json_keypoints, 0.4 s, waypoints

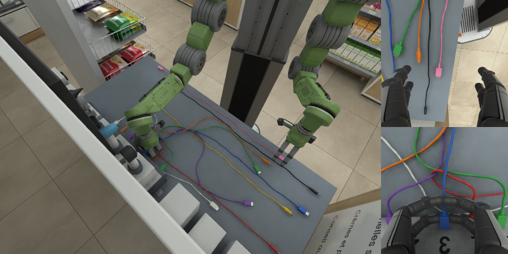R 558 -286 24, -1 -2 -100, 36 93 -3, 0, tips 19 -8 131, 18 4 130, -18 13 130, -18 -14 130. L 349 239 69, 0 0 -100, -96 26 0, 126, tips 18 74 147, 18 -74 147, -18 -74 147, -18 74 147. Base. Camera 835 13 821, -48 -20 -85, -39 92 1
{"right": {"points": [559.8, -283.0, 144.3, 554.5, -294.9, 24.6, 561.7, -276.2, 24.1], "thumb": [18.7, -8.0, 131.2], "index": [18.4, 3.8, 130.3], "middle": [-18.4, 13.3, 130.1], "ring": [-18.4, -14.4, 130.4]}, "left": {"points": [348.7, 239.0, 188.8, 278.4, 257.9, 68.7, 419.3, 219.4, 69.0], "thumb": [18.4, 74.0, 146.6], "index": [18.4, -74.0, 146.6], "middle": [-18.4, -74.1, 146.5], "ring": [-18.4, 74.1, 146.5]}, "base": [0.0, 0.0, 0.000]}

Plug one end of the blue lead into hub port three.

{"right": {"points": [561.2, -284.0, 145.4, 556.3, -296.3, 25.7, 563.6, -277.4, 25.2], "thumb": [18.8, 11.2, 115.3], "index": [18.4, -23.7, 106.1], "middle": [-18.4, -14.4, 109.4], "ring": [-18.4, 14.6, 108.7]}, "left": {"points": [350.0, 238.5, 188.5, 279.5, 257.4, 68.5, 420.5, 218.9, 68.6], "index": [18.4, -74.1, 146.5]}}
